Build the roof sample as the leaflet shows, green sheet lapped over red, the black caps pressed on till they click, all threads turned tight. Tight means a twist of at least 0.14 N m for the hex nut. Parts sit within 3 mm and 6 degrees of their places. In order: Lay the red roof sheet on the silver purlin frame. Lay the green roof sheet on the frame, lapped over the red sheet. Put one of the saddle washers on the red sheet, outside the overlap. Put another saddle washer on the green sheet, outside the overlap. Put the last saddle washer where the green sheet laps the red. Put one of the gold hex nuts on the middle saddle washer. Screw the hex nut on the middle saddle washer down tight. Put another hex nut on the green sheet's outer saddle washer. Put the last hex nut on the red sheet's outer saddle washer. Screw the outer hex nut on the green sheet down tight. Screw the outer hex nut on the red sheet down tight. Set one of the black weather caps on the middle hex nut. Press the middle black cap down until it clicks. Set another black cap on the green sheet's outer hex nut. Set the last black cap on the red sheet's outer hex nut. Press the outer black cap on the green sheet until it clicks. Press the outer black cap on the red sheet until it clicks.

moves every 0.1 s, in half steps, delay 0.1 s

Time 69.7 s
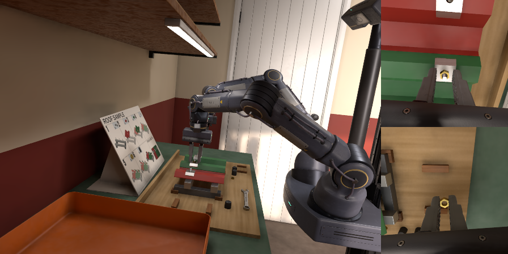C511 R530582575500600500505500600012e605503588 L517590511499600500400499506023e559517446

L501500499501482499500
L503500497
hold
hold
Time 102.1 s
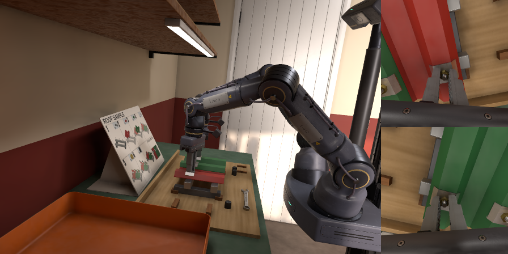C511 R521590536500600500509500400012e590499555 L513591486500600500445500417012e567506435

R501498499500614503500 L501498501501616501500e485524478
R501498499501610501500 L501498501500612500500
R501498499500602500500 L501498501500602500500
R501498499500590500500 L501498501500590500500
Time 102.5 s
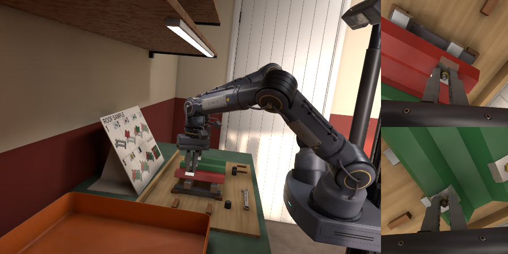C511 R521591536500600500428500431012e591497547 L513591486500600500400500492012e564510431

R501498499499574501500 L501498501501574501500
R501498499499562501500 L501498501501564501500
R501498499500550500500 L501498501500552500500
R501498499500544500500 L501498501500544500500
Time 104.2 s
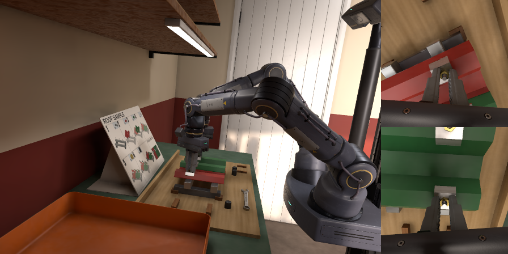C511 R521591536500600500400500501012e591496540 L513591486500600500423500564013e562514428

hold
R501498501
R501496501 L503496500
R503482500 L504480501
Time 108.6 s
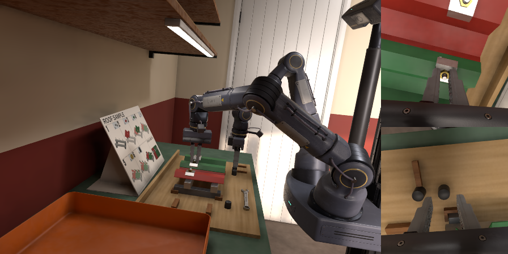C511 R564599539500600500484500401035e615483558 L517590511500600500400500503012e560515448

L503498500500514500500
L503498500500510500500
hold
hold
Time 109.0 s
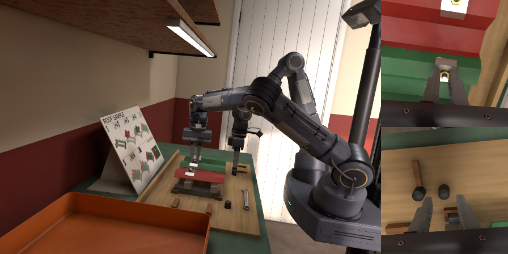C511 R564599539500600500484500401035e615483558 L517590511500600500401500511012e560515448

R503514500
R503528500
R501536501
R500534500
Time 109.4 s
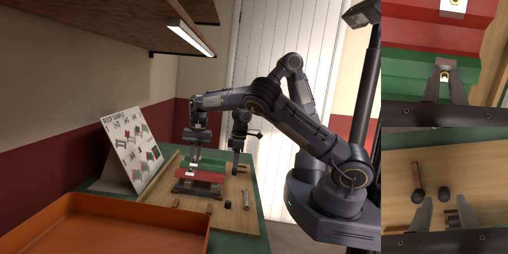C511 R564602539500600500484500401035e613484558 L517590511500600500401500512012e560515448

R501526501
R503518500
R503510500
R501506499500500500465 L503498500501500501511
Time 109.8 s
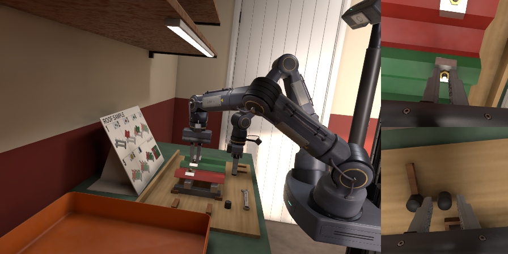C511 R564608540500600500484500401035e608486556 L517590511500600500401500512012e560515448

hold
hold
hold
hold
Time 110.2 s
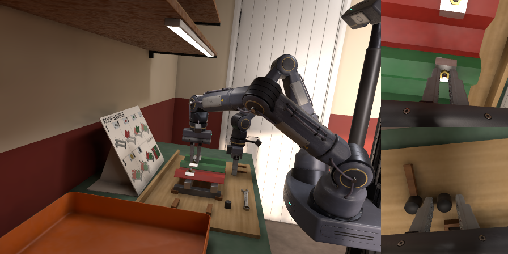C511 R564608540500600500484500401023e608487556 L517590511500600500401500512023e560515447

hold
R503496500 L500496497
R503482500 L501482496
R501464499 L504466493500498500500
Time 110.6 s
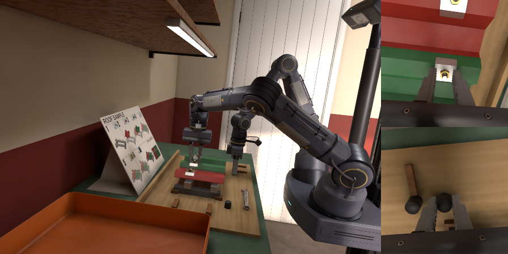C511 R564608540500600500484500401022e608487556 L517589511500600500401500512023e560515447

R496438496 L512462484500484500500
R488422492 L520472469500466500513
R477414484 L532486445500452500500
R466422477 L541498426500446500500
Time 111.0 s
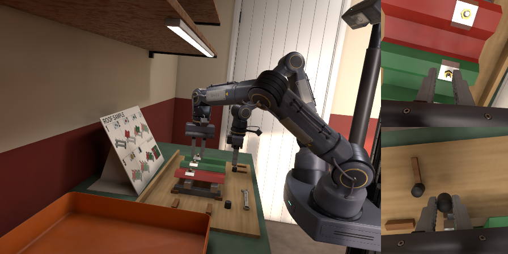C511 R561593538500600500484500401022e617483558 L521583505500600500400500490032e565508441

R453442468 L549504414500442500500e542460430
R442462463 L553506407501438499500
R429476454 L557506403501434499500
R420482448 L555506404499434499500
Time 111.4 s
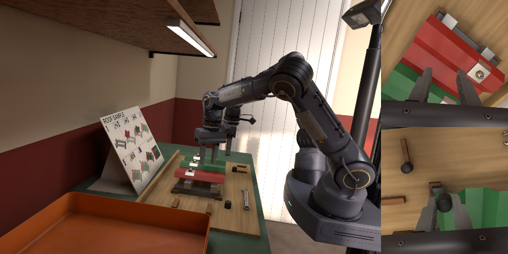C511 R549583531500600500484500401022e612484554 L531584486500600501414500449036e576498427

R414484446 L555506407499432499500
R413484447 L551510411500432500500
R421486453 L543518426501436499500
R429488456 L536530440501440499500
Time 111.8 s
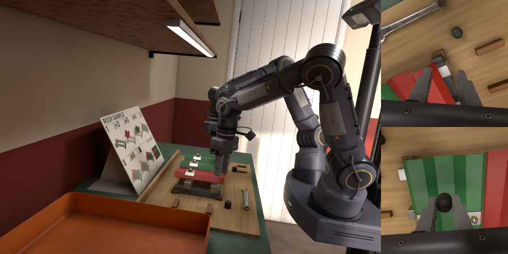C511 R531580519500600500484500401022e599491546 L542587468500600500448500414036e590490419

R439494463 L525542458499446499500
R448500468 L520548469499452499500
R459510476 L515542478500464500500
R472518483 L511530485500478500500
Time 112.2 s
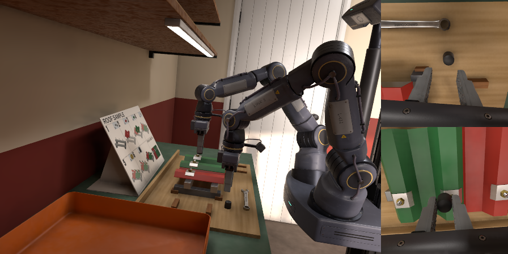C511 R520580513500600500484500401022e591497540 L546596461500600500478500402036e592490418

R487520491 L505514494
R493518496
hold
R501502501
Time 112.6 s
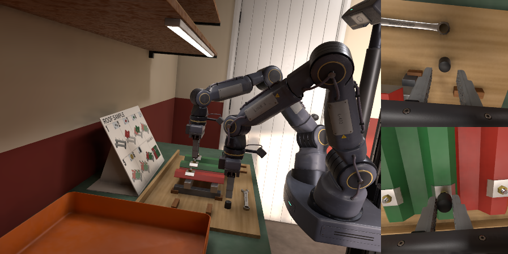C511 R517584511500600500484500401022e587501538 L546599459500600500484500401036e591490418

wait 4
R503498503
hold
hold
hold
R501502501
R501506501
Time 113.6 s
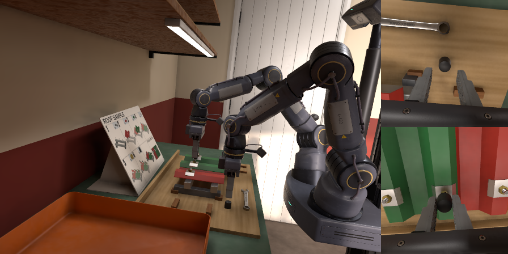C511 R517584511500600500484500401022e587501538 L546598459500600500484500401036e591490418

R503510503
R504510501
R503510500
R501508501
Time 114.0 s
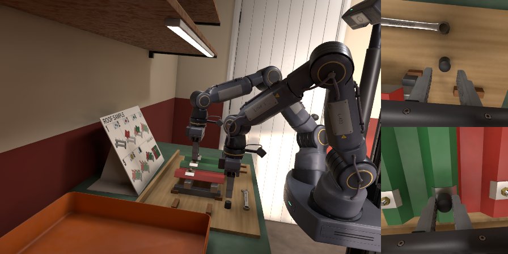C511 R517587511500600500484500401022e587501538 L546598459500600500484500401036e591490418

R501506501
R501504501
R503506500
R503506500
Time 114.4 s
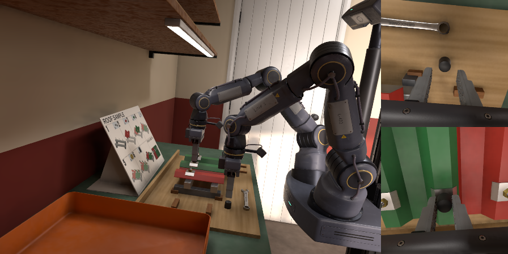C511 R517588511500600500484500401022e586502538 L546598459500600500484500401036e591490418

R501504501
R501502501
hold
hold
R501498501
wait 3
R503498500500500500510
R503498500500500500509
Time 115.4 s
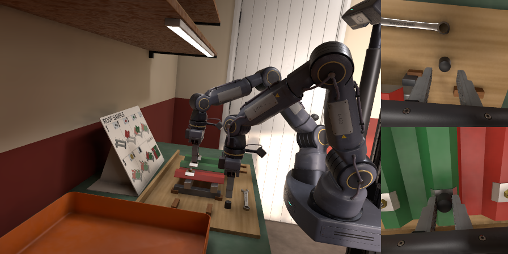C511 R517588511500600500484500401022e586502538 L546598459500600500484500401036e591490418

hold
hold
R501496501
R501488501
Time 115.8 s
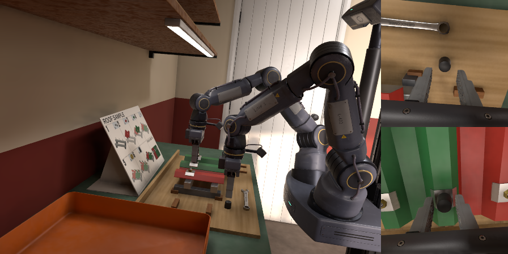C511 R517588511500600500484500401031e586502538 L546598459500600500484500401036e591490418

R503480503
R504474501
R503474500500500500469
R503480500
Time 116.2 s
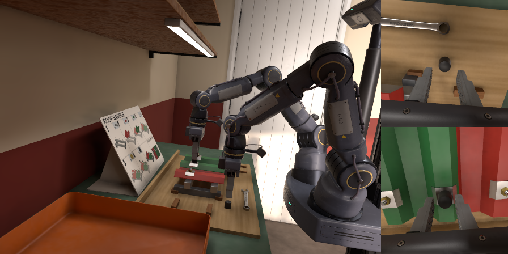C511 R517585511500600500484500401031e587501538 L546598459500600500484500401036e591490418

R501488501
R501496501
hold
R503502500
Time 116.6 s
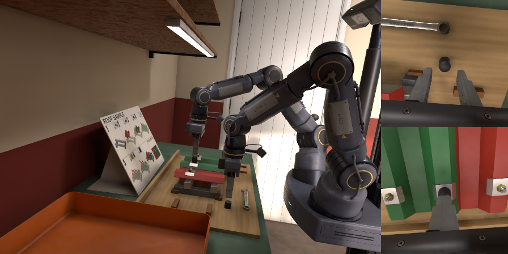C511 R517582511500600500484500401000e587500538 L546598459500600500484500401036e591490418

R501504501
R501506501
R501508501
R503514500
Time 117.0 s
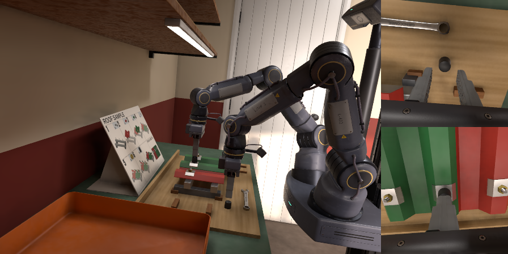C511 R517583511500600500484500401000e587501538 L546598459500600500484500401036e591490418

R504520501
R503526503
R503532503 L501500501
R503534503
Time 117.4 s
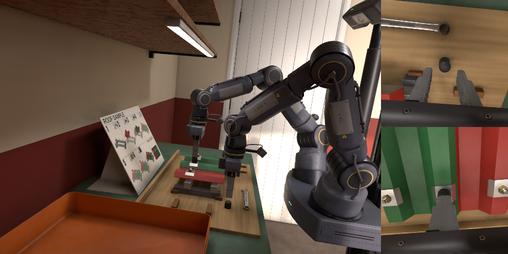C511 R517584511499600500484500401000e587501538 L546598459500600500484500401036e591490418

R504526501
R504508501
R509490505
R519476515
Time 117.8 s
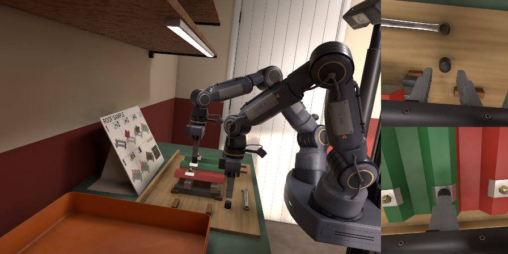C511 R517584511500600500484500401000e587501538 L546599459500600500484500401036e591491418

R537470528500500500536
R557480544
R570496556
R579506564
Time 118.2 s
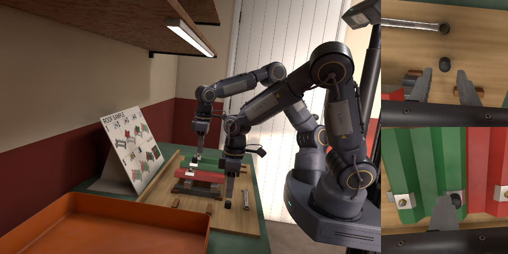C511 R524580516500600500484500401000e593495542 L546598459500600500484500401036e591490418

R587512568
R589514571
R589516571
R587516568
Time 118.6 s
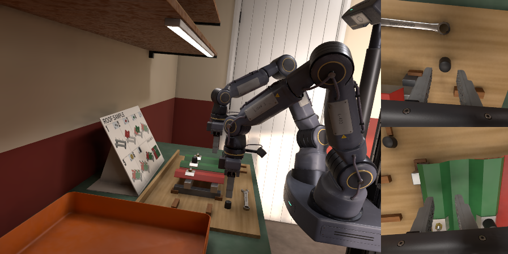C511 R541583531500600500484500401036e607487553 L546598459501600500484500401036e591490418

R582520564
R573532559
R560542547
R544548535
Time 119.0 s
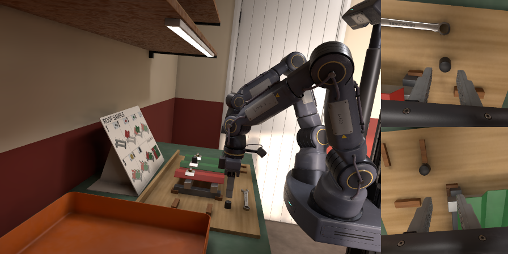C511 R559589545500600500484500401036e620483562 L546598460500600500484500401036e591490418

R535546527
R525536520
R518524513
R509510505
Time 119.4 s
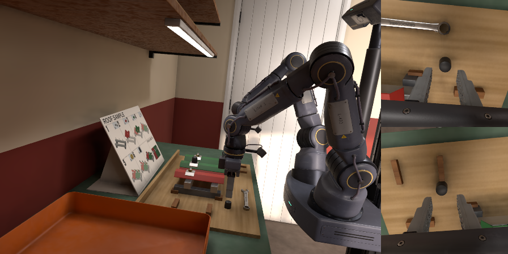C511 R565597550500600500484500401036e619483563 L546598460500600500484500401036e591490418

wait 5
R501498499
hold
R501500499
hold
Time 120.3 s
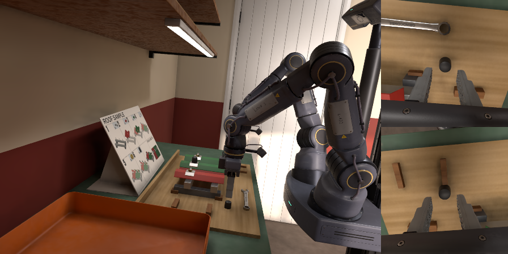C511 R566598551500600500484500401036e619483563 L546598459500600500484500401036e591490418

L503500500
R501510501 L503512500
R501524501 L501526499
R501536499 L501534499
R501536499 L503534500
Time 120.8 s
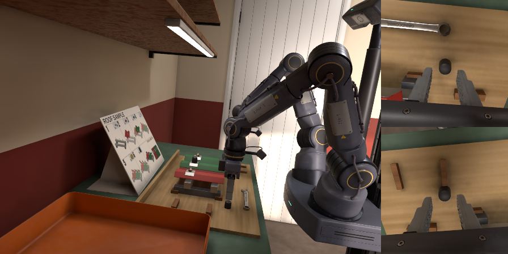C511 R566601551500600500484500401036e617484563 L546601459501600500484500401036e589491418

R503530500 L503528500
R503522500 L503522500
R503514500 L503514500
R501506501 L503508500
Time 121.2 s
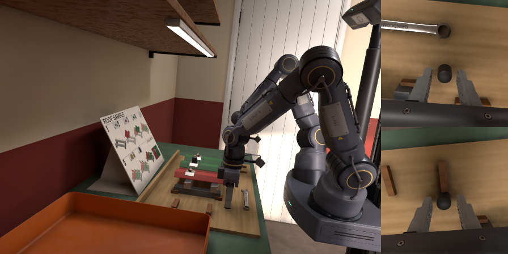C511 R566608551500600500484500401036e611486562 L546607459500600500484500401036e585493419

R501502501
hold
hold
R501498499499500501464 L501498499499500501464
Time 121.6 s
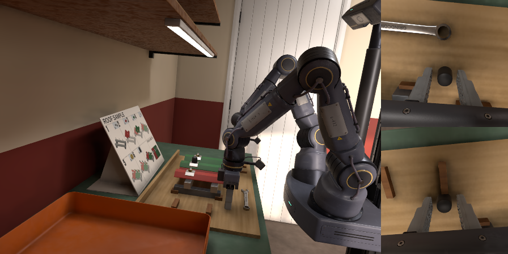C511 R566609551500600500484500401036e611487562 L547609459500600500484500401036e584494420

hold
hold
hold
hold
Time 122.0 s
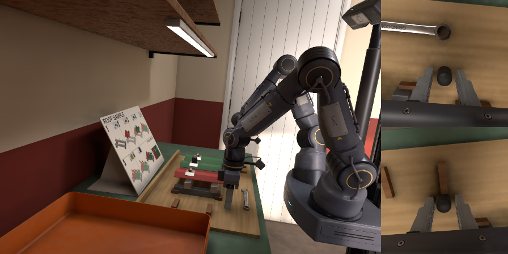C511 R566609551500600500484500401024e611487562 L547609459500600499484499401027e585494420

hold
R501498501 L501498501
R501486501 L501484501
R500468500 L501464501
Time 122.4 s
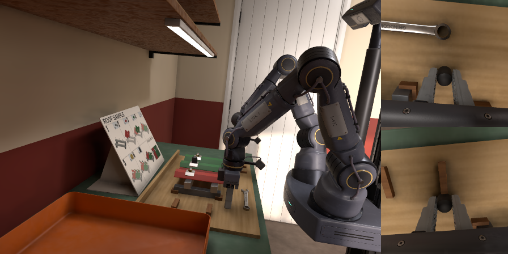C511 R566608551500600500484500401022e612486562 L546608459500600499484499401022e585493420

R496450496 L496442504
R488436495 L486428512
R467432489 L467424527
R447434481 L448428545
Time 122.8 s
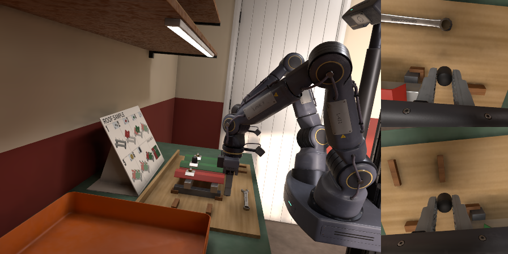C511 R562596550500600500484499401022e618484563 L543594462500600500484500401022e591490419

R430440476 L432438557
R421448474 L428448561
R415456471 L428456561501500501500
R414462470 L432464560
